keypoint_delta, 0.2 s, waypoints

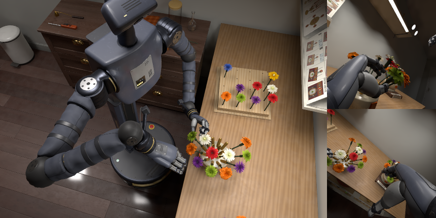R 1 837 317, 0 100 0, 98 0 -20, 96, tips 15 -12 123, 21 106 124, 4 106 125, -13 107 122, -28 104 102. L 159 1119 551, -21 5 -98, -76 62 19, 28, tips 15 -25 124, 24 -68 125, 6 -68 125, -10 -42 64, -22 -40 58. Base. Camera 2076, -1 84 54, 100 1 0

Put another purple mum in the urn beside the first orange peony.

R500500501t500500500 L508500528503502499503502500t500500500i500500500m500500500r500500501l500500501 B500500500
